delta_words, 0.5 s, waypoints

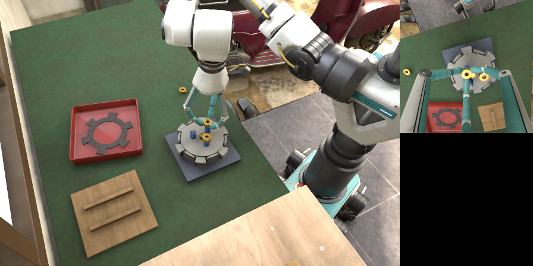R 33 679 534, 0 100 0, -32 0 -95, 18, tips 0 -14 198, 13 8 198, -14 8 198. Camera 787, 1 81 59, 100 -2 0

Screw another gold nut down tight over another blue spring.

R right 1 down 4 cw 6 close 14t500515495i478486490m522487491
